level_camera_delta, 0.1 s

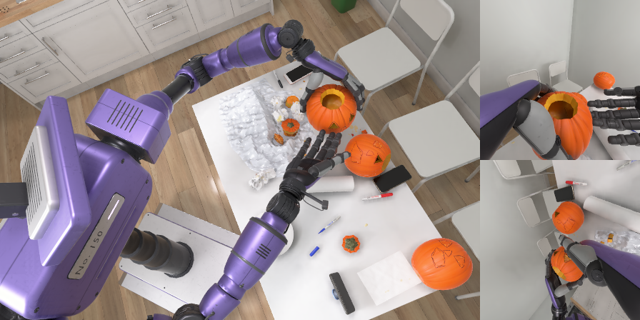R 121 1096 581, 30 -42 86, 36 88 30, 29, tips 97 182 130, 42 223 197, 9 251 196, -25 224 197, -68 210 155. L 157 1231 739, -5 82 -58, -100 -2 6, 168, tips 18 20 212, 35 -201 206, 4 -200 209, -23 -194 206, -48 -187 176. Camera 1489, -16 91 40, 99 17 0

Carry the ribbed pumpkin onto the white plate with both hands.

R497491503506501500499t500500500i500500500m498499501r496504496l500500500 L499488498500501498500t508471506i501519507m502511503r501502500l499495497
